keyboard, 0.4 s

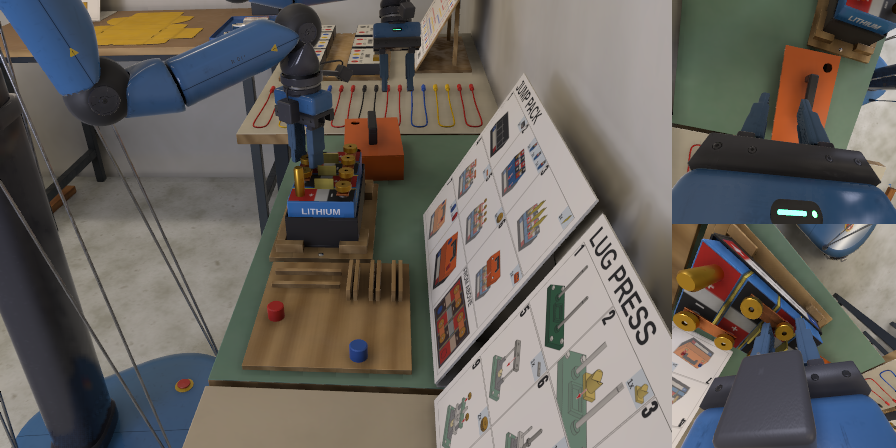R -70 453 1005, 0 100 0, -74 0 67, 33. L 110 410 1247, -1 91 -41, -100 0 3, 40. Base. Camera 570, -2 51 86, 100 4 0

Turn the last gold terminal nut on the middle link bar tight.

R> q42
